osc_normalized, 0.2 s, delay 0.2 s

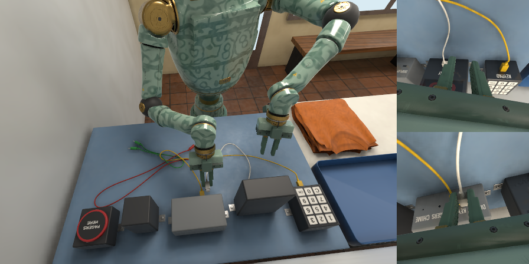R 514 -278 63, 47 -17 -87, 35 94 0, 16. L 524 -36 118, 36 -24 -90, 58 82 1, 26. Base. Camera 732 -401 709, -54 24 -80, 43 90 -2

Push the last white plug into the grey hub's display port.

[0.049, -0.002, -0.028, 0.000, 0.000, 0.000, 1.00, 0.000, 0.000, 0.000, 0.000, 0.000, 0.000, 0.53, 0.000, 0.000, 0.000]
